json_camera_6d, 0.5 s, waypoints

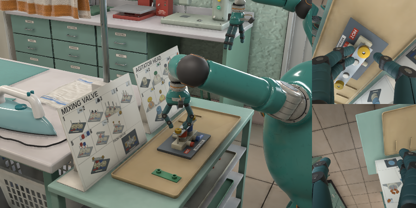R 370 -284 1840, -1 92 40, -61 32 -73, 126, tips 0 -75 146, 12 74 147, -12 74 147. L 84 78 1510, 2 92 40, -100 3 -2, 35, tips 0 27 145, 12 -26 146, -12 -26 146. Base. Camera 798, 0 -92 -40
{"right": {"position": [0.370, -0.284, 1.840], "rotation": [0.795, 0.247, -0.553, -0.606, 0.315, -0.730], "gripper": 0.126, "thumb": [0.000, -0.075, 0.146], "index": [0.012, 0.074, 0.147], "middle": [-0.012, 0.074, 0.147]}, "left": {"position": [0.084, 0.078, 1.510], "rotation": [0.030, 0.402, -0.915, -0.999, 0.033, -0.018], "gripper": 0.035, "thumb": [0.000, 0.027, 0.145], "index": [0.012, -0.026, 0.146], "middle": [-0.012, -0.026, 0.146]}, "base": [0.000, 0.000, 0.000]}

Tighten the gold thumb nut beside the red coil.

{"right": {"position": [0.370, -0.284, 1.841], "rotation": [0.795, 0.247, -0.553, -0.606, 0.316, -0.730], "gripper": 0.126, "thumb": [0.000, -0.075, 0.146], "index": [0.012, 0.074, 0.147], "middle": [-0.012, 0.074, 0.147]}, "left": {"position": [0.084, 0.085, 1.514], "rotation": [0.035, 0.400, -0.916, -0.999, 0.034, -0.024], "gripper": 0.028, "thumb": [0.000, 0.019, 0.144], "index": [0.012, -0.020, 0.145], "middle": [-0.012, -0.020, 0.145]}, "base": [0.000, 0.000, 0.000]}
